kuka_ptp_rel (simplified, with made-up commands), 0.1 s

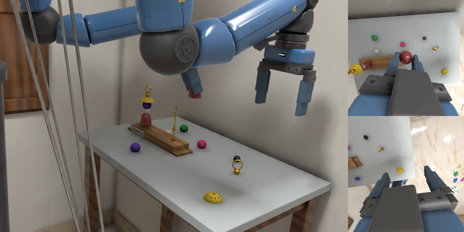R joints 6 5 111 0 -115 -6, 447 -252 235, 0 0 -100, 0 -100 0, 94. L joints -23 -4 109 -3 -79 6, 480 60 201, 43 -12 -89, -28 -96 0, 36. Torso joints 830. Base. Camera -229 -681 411, 63 73 -28, 77 -63 9

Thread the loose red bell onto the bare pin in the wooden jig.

R: PTP_REL {A1 0.06, A2 0.02, A3 -0.05, A4 0.02, A5 0.02, A6 -0.05}
L: PTP_REL {A1 1.26, A2 -1.73, A3 1.36, A4 0.55, A5 0.38, A6 -1.23}
L: GRIP(31.9)
